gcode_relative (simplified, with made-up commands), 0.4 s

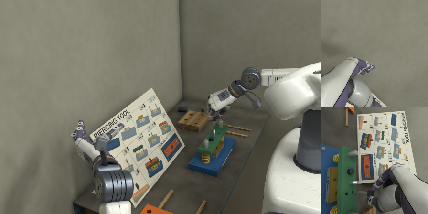R 441 -469 993, 35 -31 -89, 67 74 0, 3, tips 15 34 125, 16 59 126, 7 44 64, -10 42 58, -22 41 52. L 586 46 1196, 28 -95 13, -96 -28 2, 96, tips 15 12 123, 21 -106 124, 4 -106 125, -13 -107 122, -28 -104 102. Base. Camera 43 628 1632, 46 -77 -45, -87 -48 -6

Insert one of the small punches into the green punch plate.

T1 G91 G1 X1.5 Y0.0 Z-6.2 A-0.2 B3.3 C0.0 S0.0
